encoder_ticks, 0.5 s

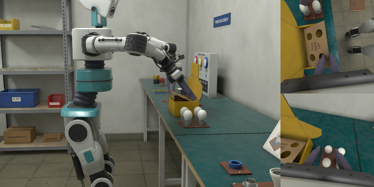R joints 91 51 -104 116 -133 63 75, 558 -198 138, 62 5 -78, 6 -100 -1, 62. L joints 98 27 -105 91 -78 70 -28, 491 70 129, 1 -17 -98, -100 -2 -1, 18. Torso joints 379. Base. Camera 215 -1750 393, 5 99 -15, 100 -5 0
3087,2627,867,3372,537,2769,2906,62,3168,2356,850,3080,1161,2839,1729,18,379,0,0,2048

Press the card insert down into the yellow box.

3065,2594,849,3310,518,2755,2930,62,3172,2353,853,3077,1165,2843,1728,15,381,0,0,2048
